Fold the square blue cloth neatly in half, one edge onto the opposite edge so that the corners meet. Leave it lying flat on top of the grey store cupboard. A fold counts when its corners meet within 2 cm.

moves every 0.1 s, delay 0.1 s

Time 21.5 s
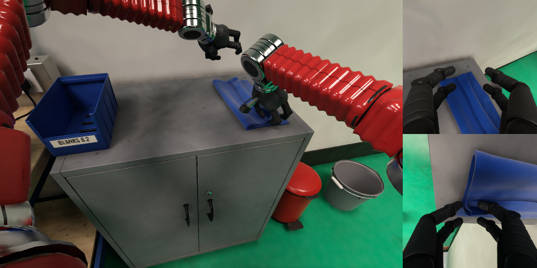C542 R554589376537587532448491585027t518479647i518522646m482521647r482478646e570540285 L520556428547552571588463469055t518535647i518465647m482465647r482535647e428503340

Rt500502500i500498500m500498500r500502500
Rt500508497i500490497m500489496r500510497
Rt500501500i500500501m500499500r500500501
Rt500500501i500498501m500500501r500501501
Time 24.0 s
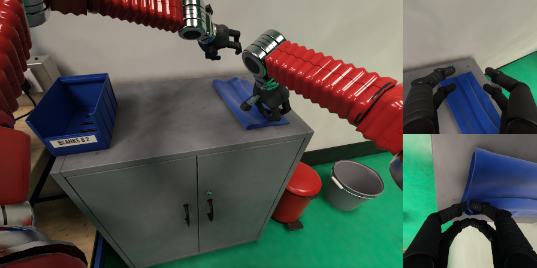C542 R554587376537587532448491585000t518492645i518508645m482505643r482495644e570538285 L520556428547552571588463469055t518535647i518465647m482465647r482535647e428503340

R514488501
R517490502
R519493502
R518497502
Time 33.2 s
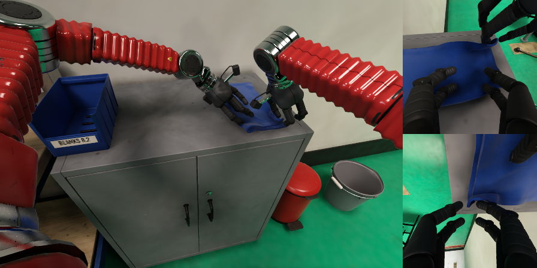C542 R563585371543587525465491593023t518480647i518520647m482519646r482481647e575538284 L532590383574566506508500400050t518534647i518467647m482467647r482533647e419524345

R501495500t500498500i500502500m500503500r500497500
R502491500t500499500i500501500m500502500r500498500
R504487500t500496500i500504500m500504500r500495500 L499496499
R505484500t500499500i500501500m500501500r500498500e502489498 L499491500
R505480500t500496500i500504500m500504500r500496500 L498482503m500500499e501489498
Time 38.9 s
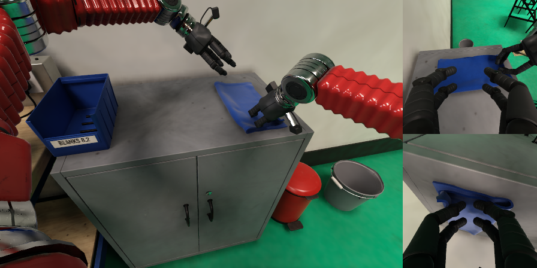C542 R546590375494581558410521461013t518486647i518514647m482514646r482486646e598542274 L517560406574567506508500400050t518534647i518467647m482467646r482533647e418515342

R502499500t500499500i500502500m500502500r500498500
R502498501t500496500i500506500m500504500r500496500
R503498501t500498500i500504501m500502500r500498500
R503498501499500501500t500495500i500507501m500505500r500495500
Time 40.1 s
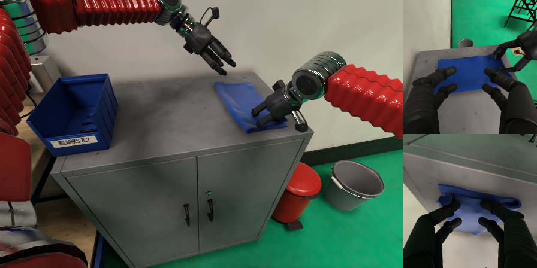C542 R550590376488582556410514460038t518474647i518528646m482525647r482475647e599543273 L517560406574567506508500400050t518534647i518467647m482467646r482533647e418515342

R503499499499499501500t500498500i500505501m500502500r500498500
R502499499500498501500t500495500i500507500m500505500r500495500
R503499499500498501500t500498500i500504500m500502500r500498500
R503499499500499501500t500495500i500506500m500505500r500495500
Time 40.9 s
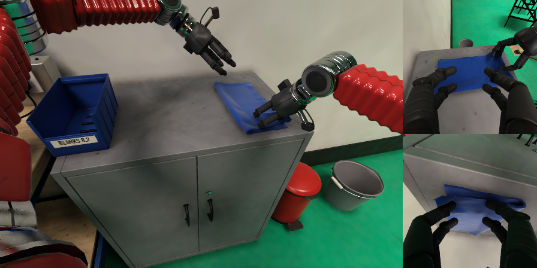C542 R552590376483583554411510456055t518467647i518538646m482533647r482467647e600544272 L517560406574567506508500400050t518534647i518467647m482467646r482533647e418515342

R503499499t500498500i500503501m500502500r500498500
R503499500500499500500t500494500i500506501m500505500r500495500
R502499500500499500500t500496500i500503501m500502500r500498500
R502499499500498500500t501492500i500505500m500505500r500495500
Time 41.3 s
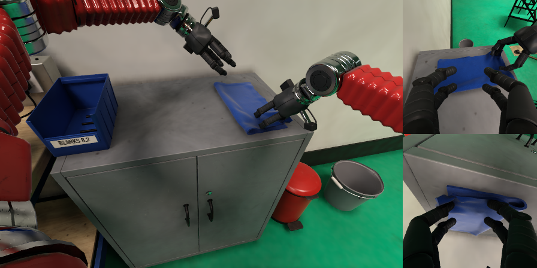C542 R553590376481583553411509455062t518463647i518541647m482537647r482463647e601545272 L517560406574567506508500400050t518534647i518467647m482467646r482533647e418515342

R502499499t500498500i500503500m500502500r500498500
R503499500500499501500t500496500i500506499m500505500r500495500
R502499500500499501500t500495500i500509499m500507500r500493500
Rt500491500i500512499m500510500r500490500
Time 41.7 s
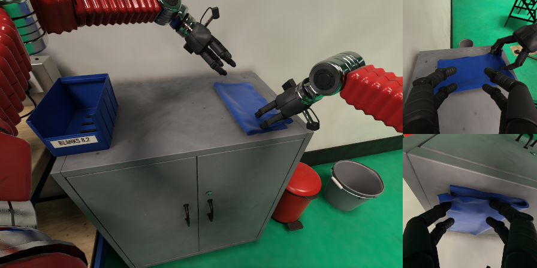C542 R554590376479583552412508453071t518458647i518545646m482541647r482459647e601545271 L517560406574567506508500400050t518534647i518467647m482467646r482533647e418515342

R500498499t500490500i500514499m500511500r500489500
Rt500493500i500512499
Ri500509500
Ri500504500
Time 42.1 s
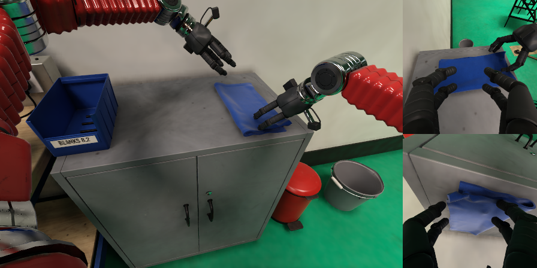C542 R555590376479583552412508453095t518447647i518558646m482552647r482448647e602546271 L517560406574567506508500400050t518534647i518467647m482467646r482533647e418515342

Ri500501500
Ri500498500
Ri500497501
R499497499i500496501
R499494499500500499500i500495501
R499489498501502497500t500502500m500497500r500503500
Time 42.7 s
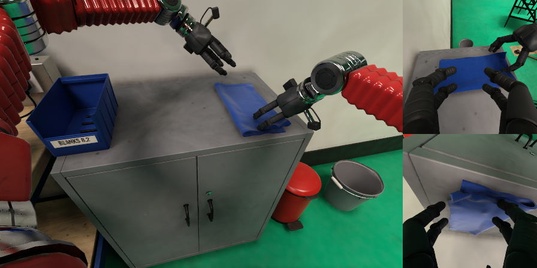C542 R554589376479583552412508453095t518447647i518558646m482553647r482447647e602546271 L517560406574567506508500400050t518534647i518467647m482467646r482533647e418515342

R498486496503504495500t500503500i500495500e502485500
R498485494504506493500t500503500i500495500m500495500r500505500
R498487493504509492500t500503500i500495500m500496500
R498491492503511492500i500495500m500495500r500505500
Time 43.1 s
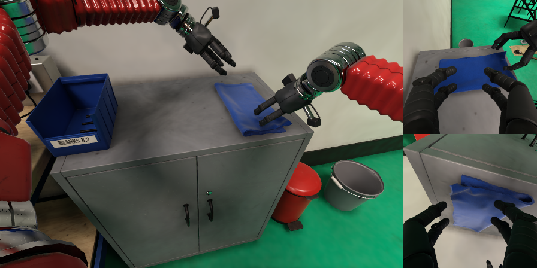C542 R554584375489582557410517459086t518450647i518552647m482549647r482451647e602540271 L517560406574567506508500400050t518534647i518467647m482467646r482533647e418515342

R497495493502512492500t500502500i500495500m500495500r500505500
R497499493502512492500t500504500i500495500m500495500r500505500
R495501494502512491500t500508500i500495500m500495500r500505500
R495503494502512491500t500510500i500495500m500495500r500505500
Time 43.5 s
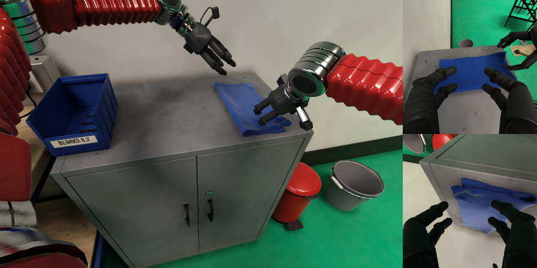C542 R554583372508580560407528476077t518454647i518547646m482544647r482456647e600536272 L517560406574567506508500400050t518534647i518467647m482467646r482533647e418515342

R496504496502510493500i500495500m500495500r500505500
R496506496501508495500t500502500i500495500m500495500r500505500
R496507497500506496500t500503500i500495500m500495500r500505500
R498507498500504500500t500503500i500495500r500504500
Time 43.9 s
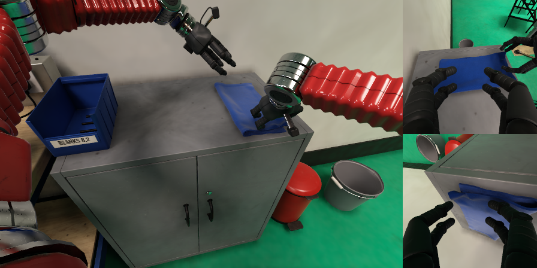C542 R553586371524577559408537489063t518462647i518541646m482538647r482462647e595535275 L517560406574567506508500400050t518534647i518467647m482467646r482533647e418515342

R501506499499502507500i500495500
R504505499499501513500t500501500i500498500m500500499r500501500
R506505500498500516500i500499500m500501500r500499500
R507505500498500518500t500497500i500502500m500503500r500497500
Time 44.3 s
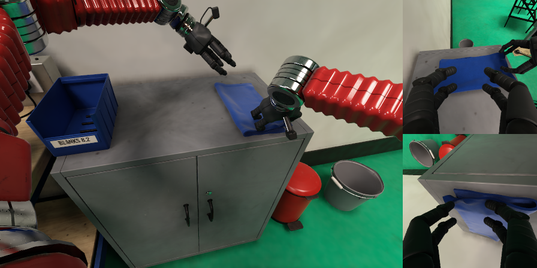C542 R553589371517580558404526491055t518464647i518536646m482536646r482465647e596537275 L517560406574567506508500400050t518534647i518467647m482467646r482533647e418515342

R507504500499500517500i500503501
R506503500500500514500i500504501
R505503500499500510500t500497500i500505501m500503500r500497500
R504502500499500507500i500505500r500497500
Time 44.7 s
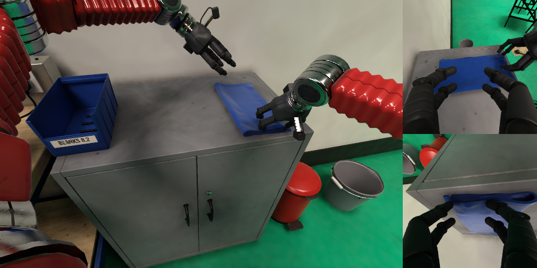C542 R555590371498583556400504491060t518462647i518538647m482538647r482462647e602543271 L517560406574567506508500400050t518534647i518467647m482467646r482533647e418515342

R502501499t500495500i500506500m500504500r500496500
R502501499m500502500
R502500500t500494500i500508500m500504500r500496500
R502500500t500496500i500506500
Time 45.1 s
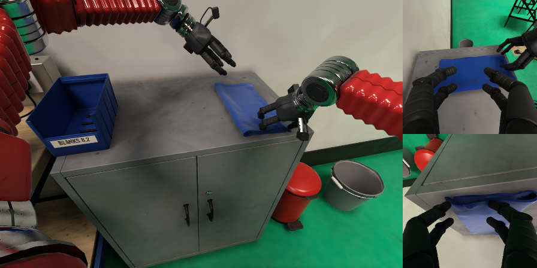C542 R557591371495583555400499491069t518457647i518542646m482541647r482458647e604545269 L517560406574567506508500400050t518534647i518467647m482467646r482533647e418515342

R502500500t500495500i500509500m500506500r500495500
R503500499t500499500i500506500m500503500r500497500
R503500499t500497500i500509500m500505500r500495500
R502500499i500506500m500503500
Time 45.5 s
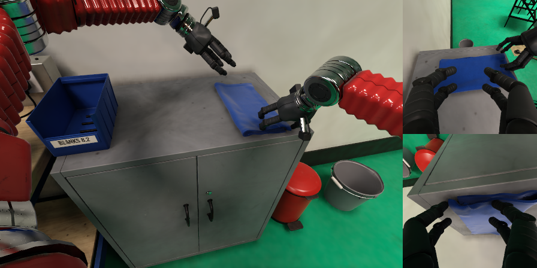C542 R558591371495583555400499491080t518453647i518549646m482546647r482454647e605545269 L517560406574567506508500400050t518534647i518467647m482467646r482533647e418515342

R502499500t500495500i500508500m500506500r500494500
R502499500t500498500i500504500m500503500r500497500
R502499500t500496500i500507500m500505500r500495500
R502500499t500496500m500504500r500496500
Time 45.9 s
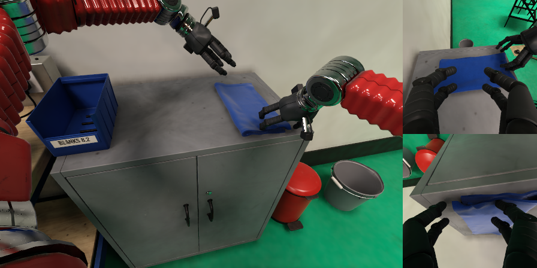C542 R559591371494583555400499491090t518449647i518555646m482551647r482449647e605545269 L517560406574567506508500400050t518534647i518467647m482467646r482533647e418515342

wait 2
R499499500i500501500
Ri500499500
hold
R499498499i500498500
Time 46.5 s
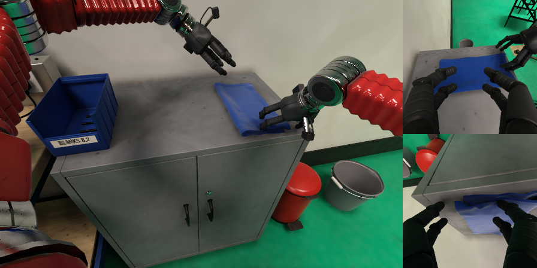C542 R560591371494583555400499491097t518445647i518559646m482554647r482446647e605545268 L517560406574567506508500400050t518534647i518467647m482467646r482533647e418515342

R499495499i500498500
R500490500i500497500e500492500
R499483501
R499476502
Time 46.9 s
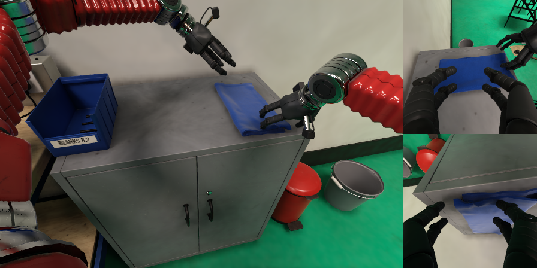C542 R560589371495583555400500491095t518445647i518556646m482554647r482446647e605544268 L517560406574567506508500400050t518534647i518467647m482467646r482533647e418515342

R498472504
R498468506
R498469507
R498475506
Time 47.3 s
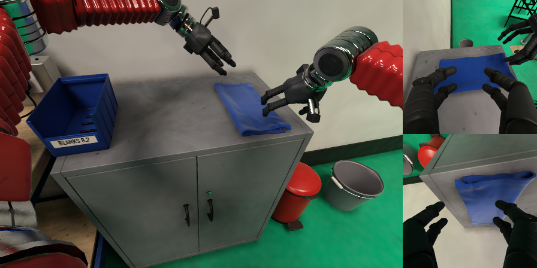C542 R559578373495583555400500491094t518445647i518556646m482554647r482446647e603538270 L517560406574567506508500400050t518534647i518467647m482467646r482533647e418515342

R499482505
R499488503
R499494501
hold
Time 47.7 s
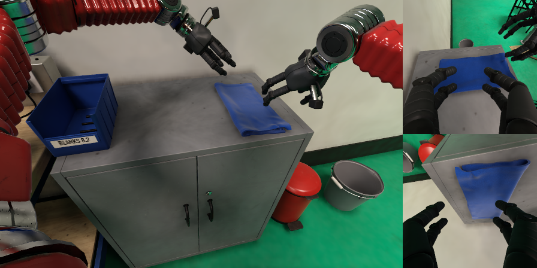C542 R558571375495583555400500491094t518445647i518556646m482554647r482446647e601535272 L517560406574567506508500400050t518534647i518467647m482467646r482533647e418515342

hold
hold
hold
R499501502500498504500
R498505506499498508500
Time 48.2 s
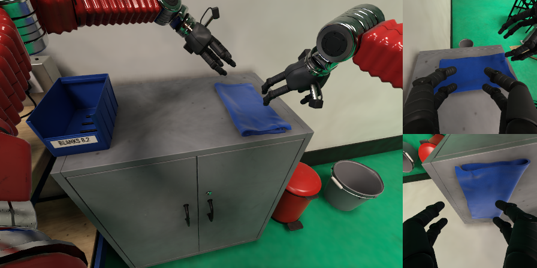C542 R558571376494583555400499491094t518445647i518556646m482554647r482445647e601535272 L517560406574567506508500400050t518534647i518467647m482467646r482533647e418515342

R498512508498498510500
R496517509497498510500
R497521507497497510500
R497522505498497510500
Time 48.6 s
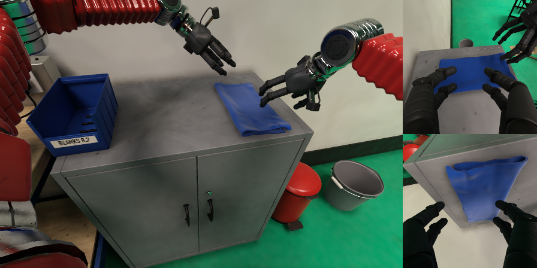C542 R557578379481583552402485488094t518445647i518555646m482554647r482445647e599540273 L517560406574567506508500400050t518534647i518467647m482467646r482533647e418515342

R498520502499498508500
R498516500499499506500e500510500
R497511499
R495506499
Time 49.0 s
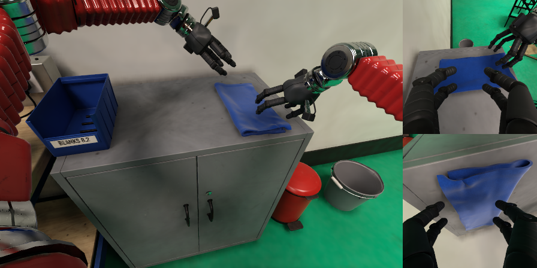C542 R556586380470582549405474486094t518445647i518555646m482554647r482445647e598547273 L517560406574567506508500400050t518534647i518467647m482467646r482533647e418515342

R493503498
R492500497
R492499497
R492498498
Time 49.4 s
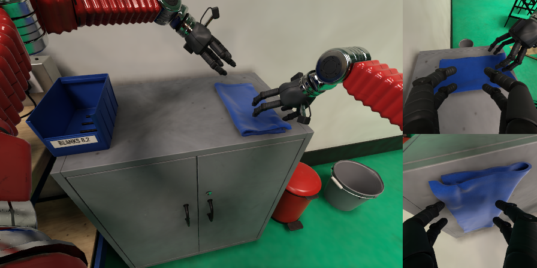C542 R553587380470582549405474486094t518445647i518555646m482554647r482445647e598548273 L517560406574567506508500400050t518534647i518467647m482467646r482533647e418515342

R492498498
R492498498
R494498498
hold
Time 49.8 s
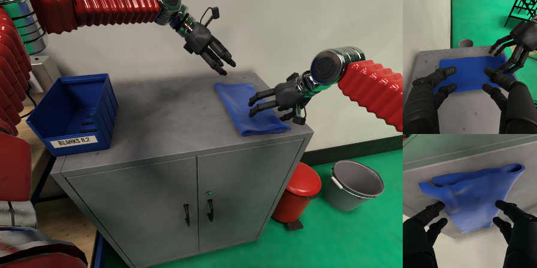C542 R550587379470582549405474486094t518445647i518555646m482554647r482445647e597548274 L517560406574567506508500400050t518534647i518467647m482467646r482533647e418515342

R503496499
R507494499
R511488498
R512482496
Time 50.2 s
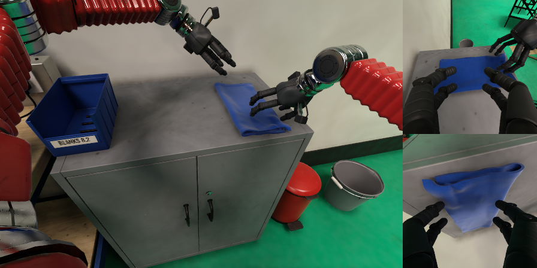C542 R552586379470582549405474486094t518445647i518555646m482554647r482445647e597547274 L517560406574567506508500400050t518534647i518467647m482467646r482533647e418515342

R512476493
R510473491
R509474490
R507477490
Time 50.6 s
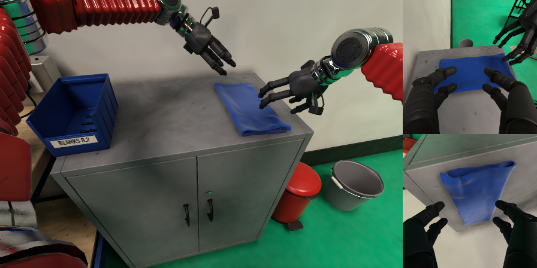C542 R557577376470582549405474486094t518445647i518555646m482554647r482445647e601544272 L517560406574567506508500400050t518534647i518467647m482467646r482533647e418515342

R504483492
R502489495
R500494498
hold
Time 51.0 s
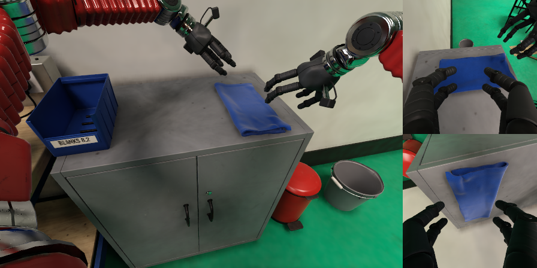C542 R559571374470582549405474486094t518445647i518555646m482554647r482445647e604541270 L517560406574567506508500400050t518534647i518467647m482467646r482533647e418515342

hold
hold
R497503497500503498500t500503500i500497500m500498500r500503500
R493507495500507497500t500505500i500491501m500493500r500507500e502497499
R492509494501508496500t500501500i500498500m500499500r500501500e503496498
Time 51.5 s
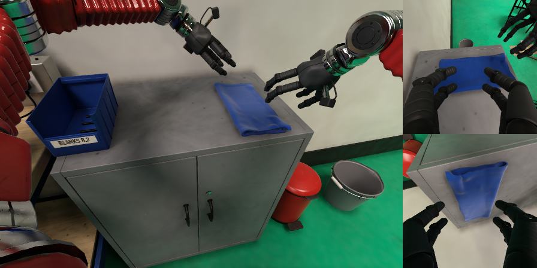C542 R558572374472582549404475487093t518446647i518555646m482554647r482446647e604540270 L517560406574567506508500400050t518534647i518467647m482467646r482533647e418515342

R492509494501508495500t500502500i500497500m500498500r500502500
R493509494501508496500t500502500i500496500m500496500r500504500
R493509495501508496500t500505500i500495500
R493509495500508496500i500495500m500495500r500505500
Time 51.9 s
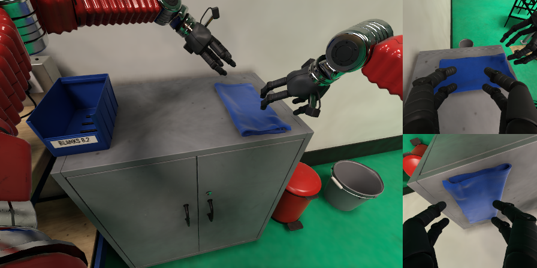C542 R555576372483583553402481498085t518449647i518550647m482550647r482450647e605539269 L517560406574567506508500400050t518534647i518467647m482467646r482533647e418515342

R493509495500508496500t500505500i500495500m500495500r500505500
R494508495501508496500t500502500i500495500m500495500r500505500
R494509495501508495500t500503500i500495500m500495500r500505500
R494509495501509495500t500506500i500495500m500495500r500505500
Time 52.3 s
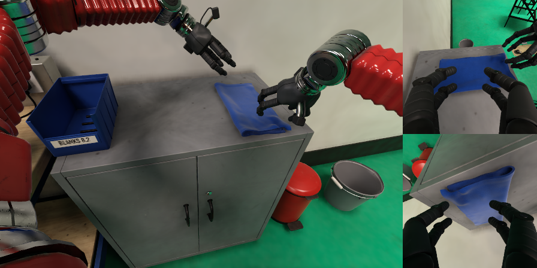C542 R553580370494583555401486510073t518454647i518544647m482544647r482456647e603539270 L517560406574567506508500400050t518534647i518467647m482467646r482533647e418515342

R494509496500508496500t500505500i500495500m500495500r500505500
R495509497500505497500t500505500i500495500m500495500r500505500
R496509497500502499500t500505500i500495500m500495500r500505500
R497509497500501500500t500505500i500495500m500495500r500505500
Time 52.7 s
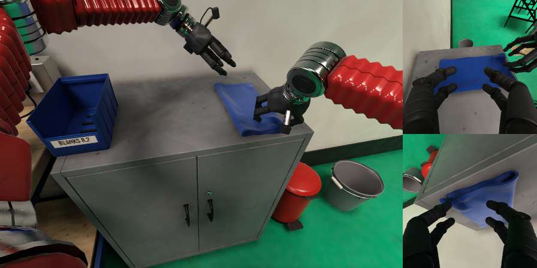C542 R552585369505583556402492520062t518460647i518538647m482538647r482462647e601540272 L517560406574567506508500400050t518534647i518467647m482467646r482533647e418515342

R498509498t500505500i500495500m500495500r500505500
R498507499500499499500t500502500i500499500m500498500r500502500
R499506500500497499500t500507499i500490498m500489498r500511498
R499504500500496499500t500501500i500499500m500498500r500502500
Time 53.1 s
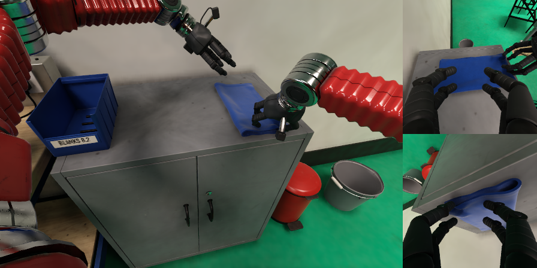C542 R551589368505583556402492520052t518465647i518533647m482533647r482467647e600542272 L517560406574567506508500400050t518534647i518467647m482467646r482533647e418515342

R500503500500497500500t500502500
R498501500500497500500m500504501r500496501
R497500500500498500500t500499500r500497500
R496499499500498499500t500496500i500505500m500505500r500495500
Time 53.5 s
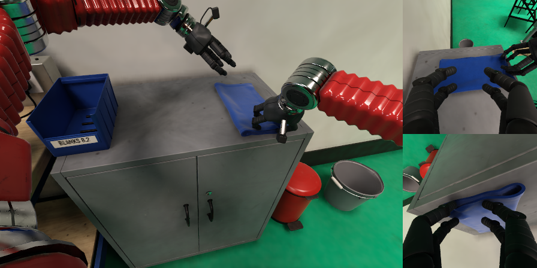C542 R551591369503583556402493516046t518468646i518531646m482531647r482469647e601543272 L517560406574567506508500400050t518534647i518467647m482467646r482533647e418515342

R497499499500498499500t500499500i500502500m500502500r500498500
R497499499500497499500t500496500i500506500m500504500r500496500
R497499499m500502500r500498500
R496499499500498500500t500493500i500508500m500505500r500495500
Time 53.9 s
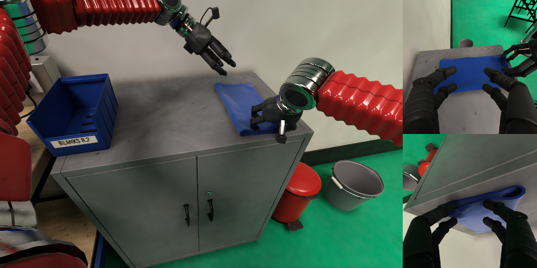C542 R549591369502583556401494513051t518466646i518533646m482534647r482466647e600543272 L517560406574567506508500400050t518534647i518467647m482467646r482533647e418515342

Rt500492500i500509500m500505500r500495500
R498499499t500493500i500509500
hold
hold
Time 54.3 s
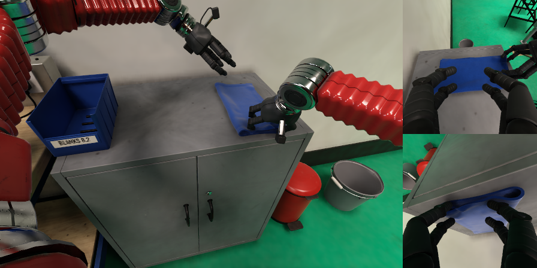C542 R548591368501583556401494511066t518459646i518541646m482539647r482461647e600543272 L517560406574567506508500400050t518534647i518467647m482467646r482533647e418515342

Rt500499501i500501501m500498500r500502500
Rt500505500i500492500m500493499r500507499
Rt500509499i500486499m500487498r500513498
Rt500511499i500484498m500487498r500513498
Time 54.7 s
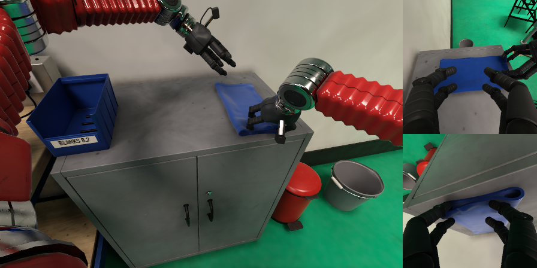C542 R548591368501583556401494511067t518459647i518542647m482538647r482462647e600543272 L517560406574567506508500400050t518534647i518467647m482467646r482533647e418515342

Ri500490499r500509499
Rt500505500m500496500
Rt500503500m500498501r500502501
hold
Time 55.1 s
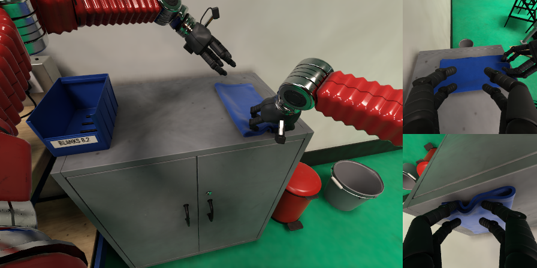C542 R548591368501583556401494511043t518470646i518529645m482525645r482475645e600543272 L517560406574567506508500400050t518534647i518467647m482467646r482533647e418515342

Ri500499501r500500501
R499498499500499500500t500499501i500501501m500502501r500498501
R499499499500498499500t500500501i500500501m500503501r500497501
R499499499500498499500t500496501i500504501m500508501r500493501e501497499
R498499499500498499500t501500500i500501500m500503500r500497500e501497499
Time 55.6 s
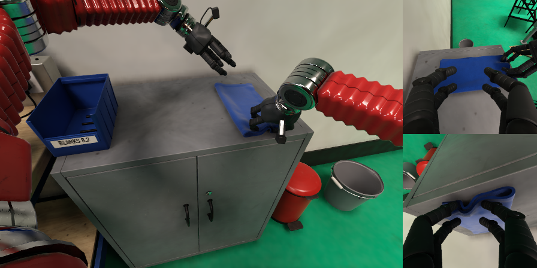C542 R548591368501583556401495509042t518471647i518529646m482527646r482473647e600543272 L517560406574567506508500400050t518534647i518467647m482467646r482533647e418515342

R498499499500497500500t500497500i500504500m500505500r500495500e501499500
R498499500t500499500i500502500m500501500r500499500
R498499500500498500500t500495500i500506500m500504500r500496500
R498498499501498499500t500497500i500504501m500501500r500499500
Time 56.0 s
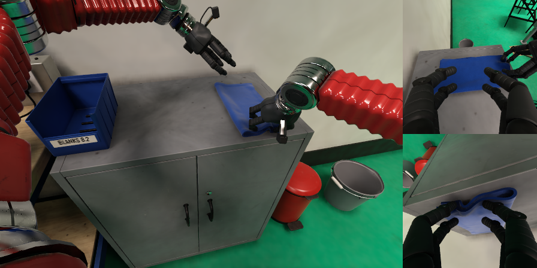C542 R548591368499583556400495506047t518468647i518531646m482531647r482469647e600542272 L517559406574567506508500400050t518534647i518467647m482467646r482533647e418515342

R498499499501498499500t500494500i500507500m500504500r500496500
R498499499t500497500m500502500r500498500
R498499500500499500500t500494500i500508500m500505500r500495500
R498499499500499500500t500491500i500510500m500507500r500493500
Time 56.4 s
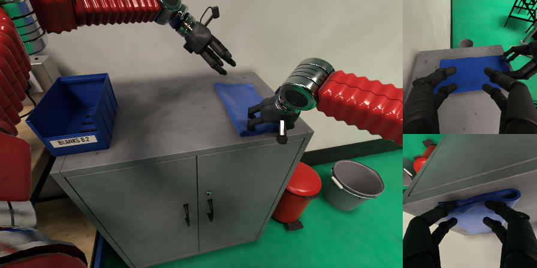C542 R547591368499583556400496504058t518463646i518537646m482534647r482466647e600542272 L517559406574567506508500400050t518534647i518467647m482467646r482533647e418515342

R499499499500499500500t500487499i500514500m500510500r500490500
Rt500485499i500516499m500511500r500489500
Rt500484499i500518499m500512500r500488500
Rt500486499i500516498m500510500r500490500
